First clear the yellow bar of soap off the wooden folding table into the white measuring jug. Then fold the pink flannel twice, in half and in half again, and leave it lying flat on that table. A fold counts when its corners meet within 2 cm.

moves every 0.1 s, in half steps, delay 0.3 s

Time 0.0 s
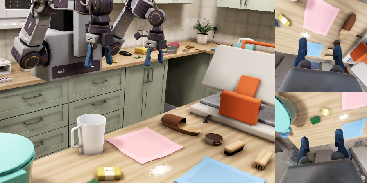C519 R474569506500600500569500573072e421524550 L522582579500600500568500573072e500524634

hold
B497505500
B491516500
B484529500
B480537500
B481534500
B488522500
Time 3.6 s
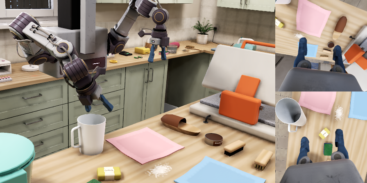C519 R475612514540582541588479457072e404549532 L526582596500600500568500573072e504524651

R495558485525544494500
R495558485526546496500
R495558485524546497500
R495560485524546495500
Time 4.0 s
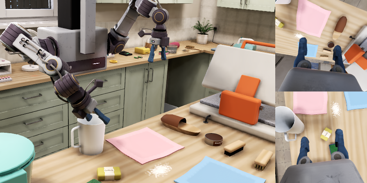C519 R474621512551576540575483436072e399556528 L526582596500600500568500573072e504524650

R496564487523546493500
R500578487520546490500
R505594490517546488500
R511616495512546486500
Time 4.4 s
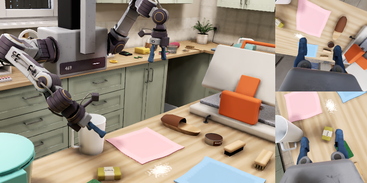C519 R474630510562570536556493418072e394565526 L526582596500600500568500573072e504524650

R513622496509546483500
R510596499504534486500
R506554500501520491500
hold
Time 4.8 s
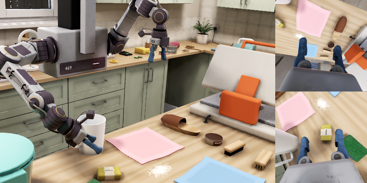C519 R474644508574562526533500406072e391576525 L526582596500600500568500573072e504524650

hold
R501502502
hold
R504510501
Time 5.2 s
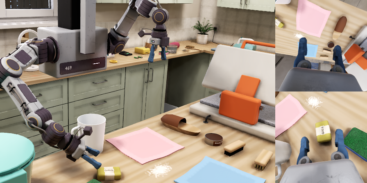C519 R476656508580557516519500402072e391584525 L526582596500600500568500573072e504524650

R511526501
R518540503
R520550504
R522552504
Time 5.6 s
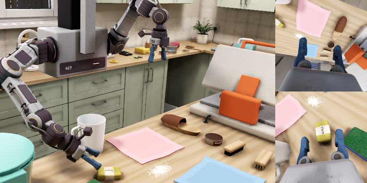C519 R476657508580557515519500402072e392585525 L526582596500600500568500573072e504524650

R521554502500502500500
R517546501
R511530501
hold
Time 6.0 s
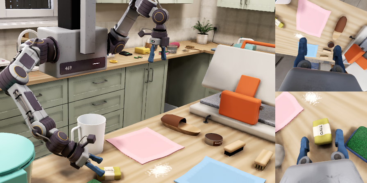C519 R480666508580557516519500402072e398592526 L526582596500600500568500573072e504524650

hold
hold
hold
R502500499500500500477
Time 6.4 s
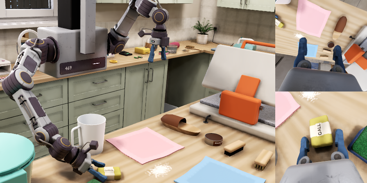C519 R481669509581557515518500402072e400595526 L526582596500600500568500573072e504524650

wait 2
R500500500
hold
R500494500498498501500
R498464501494492506500
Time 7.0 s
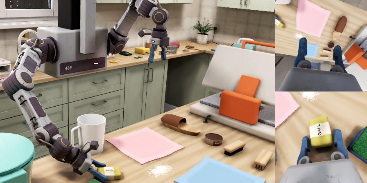C519 R481669509581557515518500402063e401595527 L526582596500600500568500573072e504524650

R499430502487486512500
R494408508482478518500
R493404517479472521500
R489412524476470524500
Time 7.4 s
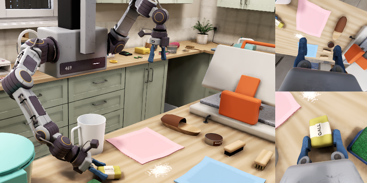C519 R481667509579559516520499402061e400593526 L526582596500600500568500573072e504524650

R487418531475468527500
R485424534473466529500
R484426536473466529500
R484426536473466529500
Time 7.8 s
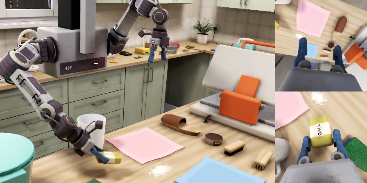C519 R480652511570569518534490407061e398578524 L526582596500600500568500573072e504524651

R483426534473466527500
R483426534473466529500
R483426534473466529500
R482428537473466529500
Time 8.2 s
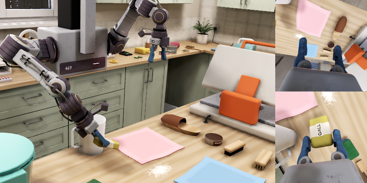C519 R477639518553583518555483418061e399561527 L526582596500600500568500573072e504524650

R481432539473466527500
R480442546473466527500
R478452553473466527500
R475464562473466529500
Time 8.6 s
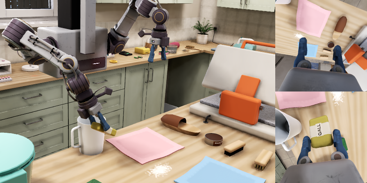C519 R475629523539591514570481431061e402551531 L526582596500600500568500573072e504524650

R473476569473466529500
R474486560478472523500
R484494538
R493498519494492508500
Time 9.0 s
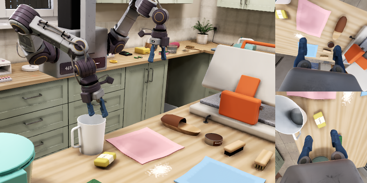C519 R471621531523597505584483448049e406540538 L526582596500600500568500573072e504524650

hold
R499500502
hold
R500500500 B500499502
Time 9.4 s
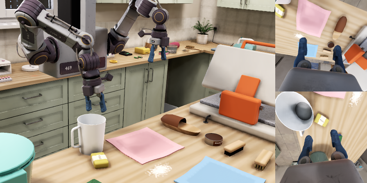C519 R469620537515599499590486458049e409534543 L526582596500600500568500573072e504524650

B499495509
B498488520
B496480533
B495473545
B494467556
